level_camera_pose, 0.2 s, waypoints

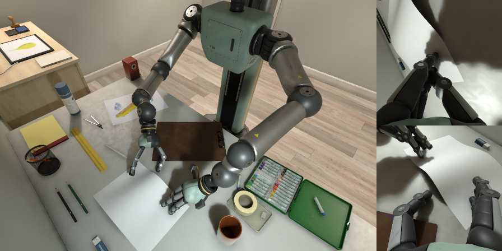R -142 702 421, 12 56 -82, -96 -14 -24, 86, tips 0 -24 144, 23 74 147, 0 80 145, -23 74 146. L -41 708 281, -64 76 -8, 76 65 9, 0, tips 0 -26 140, 23 -10 156, 0 -39 158, -23 -10 155. Camera 722, 0 73 68, 100 0 0
R464676355512556418404486476086t500500500i500500500m500500500r500500500 L490677320436576492576565509000t500500500i500500500m500500500r500500500

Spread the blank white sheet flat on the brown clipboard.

R464676355512556418404487476087r500496502 L488678322436577492576564509000t500490493i500502500m500527498r500501499
